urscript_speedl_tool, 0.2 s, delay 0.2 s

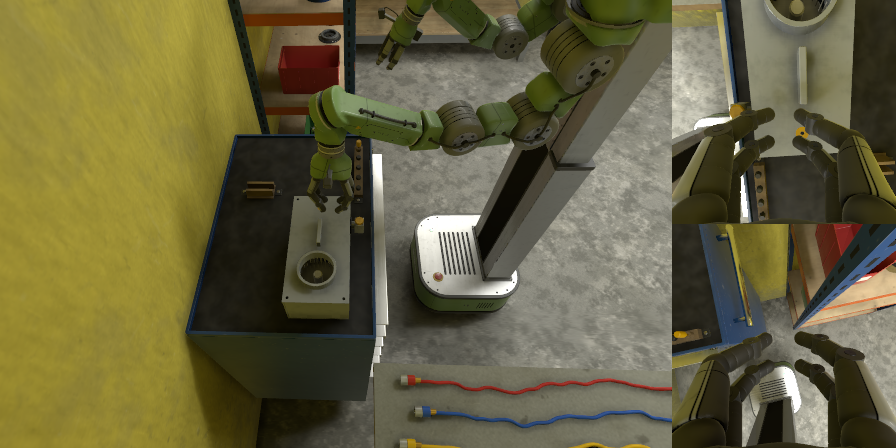R 132 744 1113, -39 91 10, 23 -1 97, 24, tips 18 -20 147, 18 20 147, -18 20 146, -18 -20 147. L -37 776 578, -4 97 -22, -99 -1 11, 20, tips 18 18 146, 18 -18 146, -18 -19 146, -18 19 147. Base. Camera 926, -3 83 55, 100 3 0

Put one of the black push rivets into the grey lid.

speedl(in_tool([0.000, 0.000, 0.000, 0.00, 0.00, 0.00]), a=5) # right
rq_move(208) # right
set_thumb([0.000, 0.000, 0.000]) # right
set_index([0.000, 0.000, 0.000]) # right
set_middle([0.000, 0.000, 0.000]) # right
set_ring([0.000, 0.000, 0.000]) # right
speedl(in_tool([-0.198, -0.059, -0.011, -0.09, 0.24, 0.28]), a=5) # left
rq_move(214) # left
set_thumb([0.000, 0.000, 0.000]) # left
set_index([0.000, 0.000, 0.000]) # left
set_middle([0.000, 0.000, 0.000]) # left
set_ring([0.000, 0.000, 0.000]) # left
set_base([0.000, 0.000, 0.00])
